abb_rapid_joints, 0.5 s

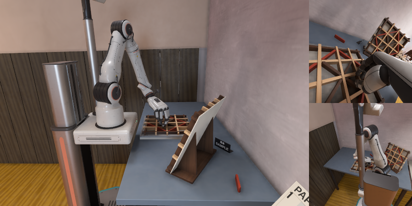R joints -63 20 135 -69 63 134, 349 232 63, 6 -6 -100, 70 -70 9, 11, tips 21 52 176, 34 83 178, 8 84 178, -14 58 92, -30 56 83. Torso joints 576. Base. Camera 355 -892 554, -5 95 -29, 100 4 -3
MoveAbsJ [-63.3,19.9,135.3,-68.9,63.2,133.6], vmax, fine, tool0;
g_MoveTo 10.6;
Set_thumb [20.9,51.5,176.0];
Set_index [33.9,83.3,177.6];
Set_middle [8.5,83.6,178.1];
Set_ring [-14.2,57.8,92.1];
Set_little [-30.5,56.5,83.2];
Set_torso [576.2];
Set_base [0.0,0.0,0.0];

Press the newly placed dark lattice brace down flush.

MoveAbsJ [-63.8,21.3,135.0,-69.0,62.7,134.9], vmax, fine, tool0;
g_MoveTo 16.6;
Set_thumb [22.6,45.1,177.9];
Set_index [33.9,83.4,177.6];
Set_middle [8.5,83.6,178.0];
Set_ring [-14.2,56.8,93.3];
Set_little [-29.7,55.6,83.4];
Set_base [0.1,0.1,0.0];
